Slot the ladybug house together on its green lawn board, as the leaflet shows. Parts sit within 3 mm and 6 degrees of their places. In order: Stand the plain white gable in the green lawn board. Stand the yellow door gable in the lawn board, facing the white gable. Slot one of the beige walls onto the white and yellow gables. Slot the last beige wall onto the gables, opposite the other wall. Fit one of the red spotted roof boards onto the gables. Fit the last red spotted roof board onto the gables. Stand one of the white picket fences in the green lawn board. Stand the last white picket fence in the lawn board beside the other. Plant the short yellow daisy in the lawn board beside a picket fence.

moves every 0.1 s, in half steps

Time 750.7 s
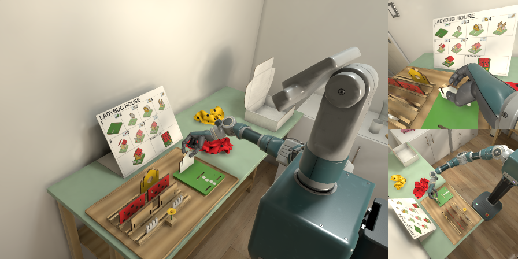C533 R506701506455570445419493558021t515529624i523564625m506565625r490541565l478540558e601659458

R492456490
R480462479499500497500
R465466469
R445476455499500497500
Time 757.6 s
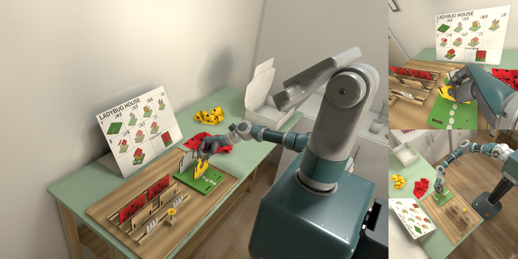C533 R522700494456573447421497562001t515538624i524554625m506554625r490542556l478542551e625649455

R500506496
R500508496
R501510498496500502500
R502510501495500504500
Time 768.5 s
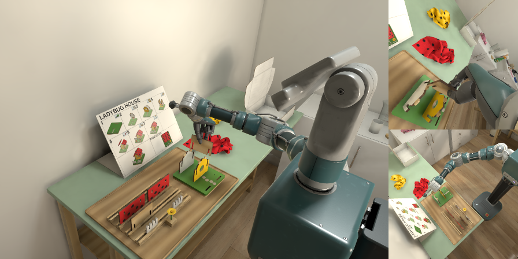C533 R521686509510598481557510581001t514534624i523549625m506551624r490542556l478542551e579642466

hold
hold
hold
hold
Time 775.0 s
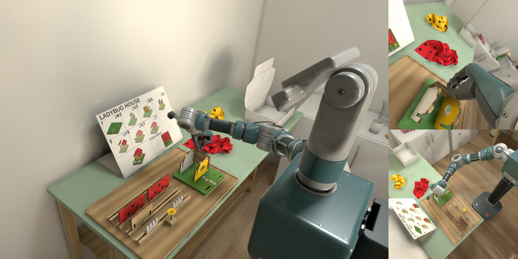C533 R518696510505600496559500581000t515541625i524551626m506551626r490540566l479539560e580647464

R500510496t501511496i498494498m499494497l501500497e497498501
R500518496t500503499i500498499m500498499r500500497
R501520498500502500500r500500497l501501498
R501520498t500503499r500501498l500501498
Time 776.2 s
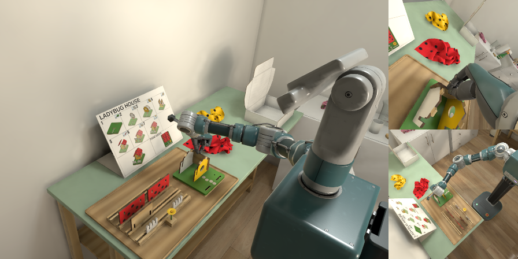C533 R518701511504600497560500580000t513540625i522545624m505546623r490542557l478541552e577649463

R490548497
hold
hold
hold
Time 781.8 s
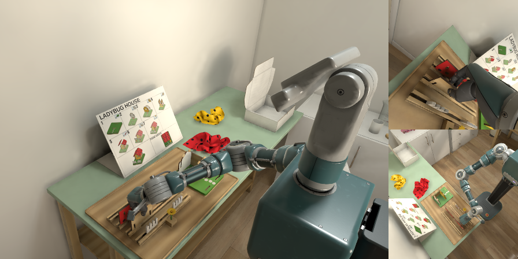C533 R467712428513598516419501559001t515539624i524554626m506555625r490540563l479539557e552657450

Ri498491496r500500497l501501497
Rr500500497
Rm499493496r500500497l500500498
Rr500500497l500500498
hold
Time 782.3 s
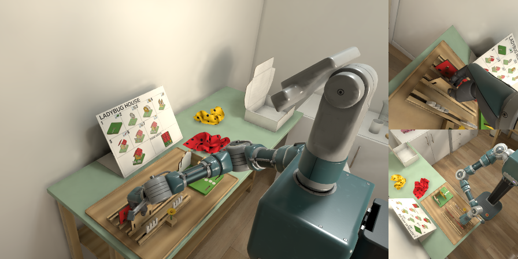C533 R467712428513598516419501559001t515539624i525554625m506555625r490540560l479539554e552657450

R502488497500498500500i497491497r500501498l500501498
R503468499500494500500e502480515
R506450506500488500500
R511444513500482500500i498490496r500501499l500501499
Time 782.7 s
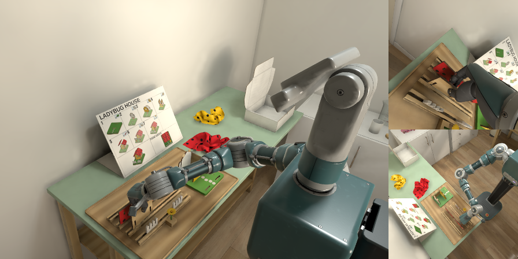C533 R467707429512598516417501556001t515539624i524554626m506555625r490541558l479540552e553654452

R516444519499476502500
R523448528499468502500
R525452536500464500500r499501499l500501499
R529460541500462500500
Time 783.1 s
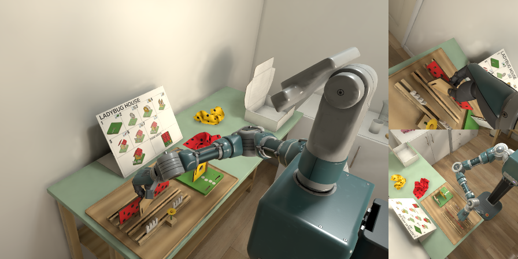C533 R471696435508598518407501536001t515539624i524554625m506555625r490542557l478541552e562647461

R531464545500462500500e570456538
R534468549499462502500e574456533
R534472551499462502500e575460527
R535478550500462500500e572464520
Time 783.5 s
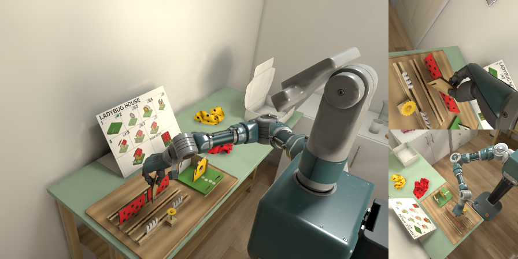C533 R478689446502598519400500509001t515539624i524554625m506555625r490542556l478542551e578638467

R534480551500462500500
R536482552500462500500
R537484555500462500500
R537486555499462502500
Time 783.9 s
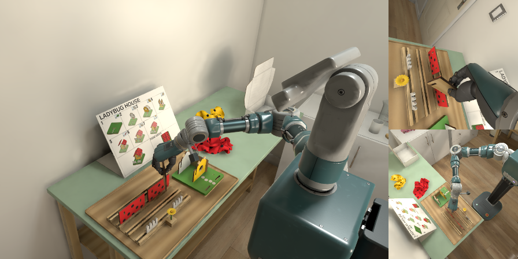C533 R485686458497598518402500481001t515539624i524554625m506555625r490542556l478542551e591631470

R537488555499462502500
R536488552502462501500
R536490552502460501500
R538494553500460500500
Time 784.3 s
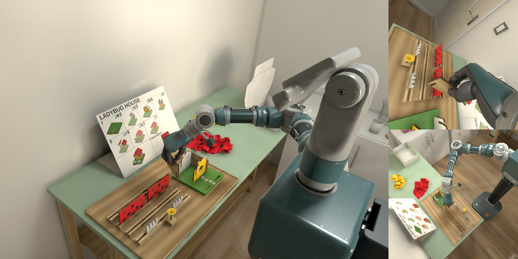C533 R493683470490598516411499455001t515539624i524554625m506555625r490542556l478542551e599629470

R537496555500460500500
R536500552500460500500
R536504552499462502500
R536506552499464502500
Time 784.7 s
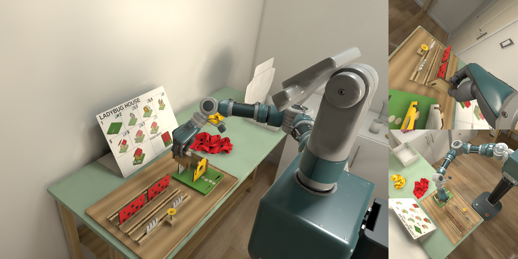C533 R500684482486598512427498432001t515539624i524554625m506555625r490542556l478542551e600630470

R533514550502470501500e483504501
R531522545502476501500e480504502
R522518532502484501500
R511510513
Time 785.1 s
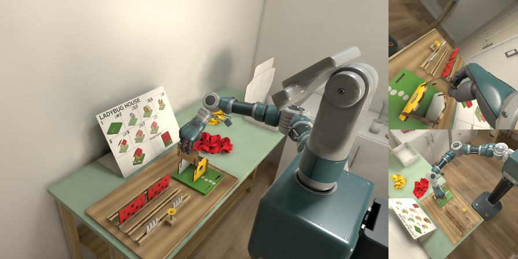C533 R506687492482598509440496420001t515539624i524554625m506555625r490542556l478542551e597631470

R503502499501498498500
hold
hold
R500506496
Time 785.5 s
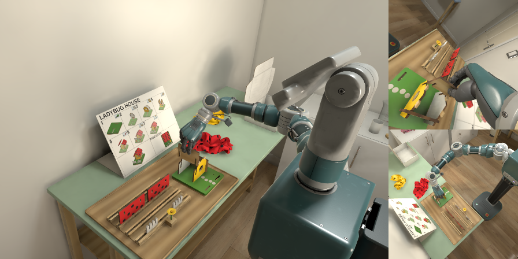C533 R507688492483598509441497420001t515539624i524554625m506555625r490542556l478542551e597631470

R500516493498500499500
R500520493
R500518496
R500518496
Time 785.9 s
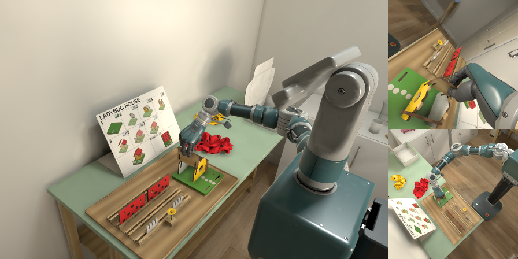C533 R507691492483598508441497420001t515539624i524554625m506555625r490542556l478542551e596633469

R499518495
R499512495
hold
hold
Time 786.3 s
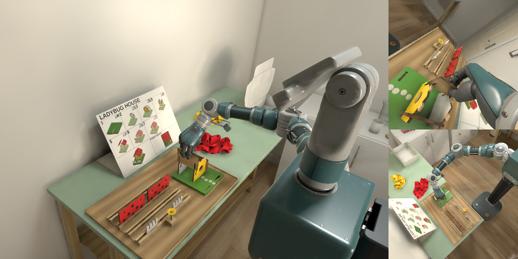C533 R506694491483598508441497420001t514539624i524554625m506555625r490542556l478542551e595634469

hold
R504514498500502500500t505527487i496486494m499488494r500501500
R505524496t507538478i494480490m498482490
R507530497500502500500t507539478
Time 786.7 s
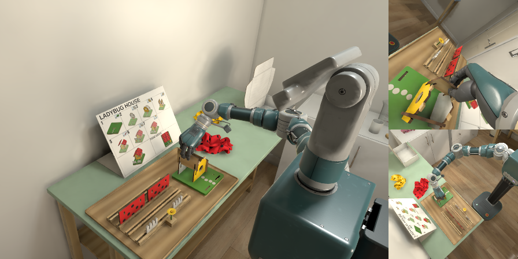C533 R507695491483598508440496420000t514540624i524553625m507555625r490543556l478542551e596634469

R505532496501504503500t507538478i494479490
R504524498
hold
hold
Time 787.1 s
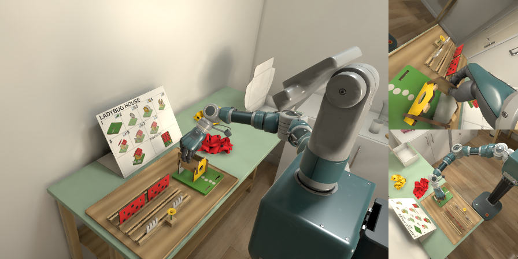C533 R507699491481598509439495421000t515540624i525553626m508555625r490543556l478542551e597636468

hold
R504510498
R507516497502502501500
R507522497502504501500
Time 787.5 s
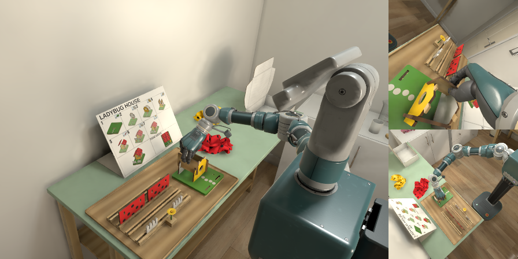C533 R507700491481598509438495421000t515540624i524553626m508555625r490543556l478542551e597636468

R505522499
R504524498t508537478i494479489m496481489
R503524499
R503520499
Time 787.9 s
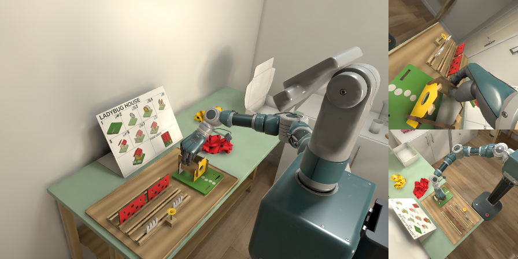C533 R508703491480598510437495422000t515540624i524553626m508555625r490543556l478542551e597638468

hold
hold
hold
R500512500500502500500
R500518500498502499500
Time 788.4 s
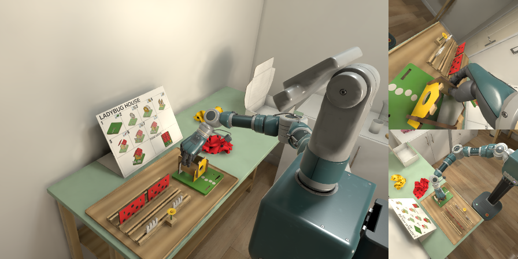C533 R508704491480598509437495422000t515540624i524553626m508555625r490543556l478542551e597638468

R500524500
R499524502498500499500
R499526502
R499526502498500499500
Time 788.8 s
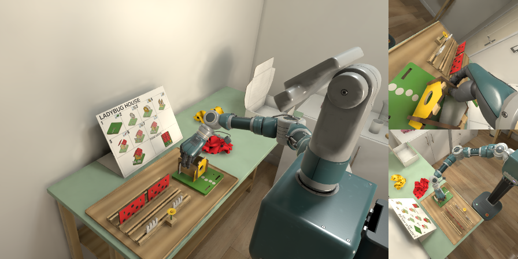C533 R507707491480598508437494423000t515540623i524553626m508555625r490543556l478542551e595640467

R496528502e487506499
R496528502498502499500t506537478
R495528504
R496526502
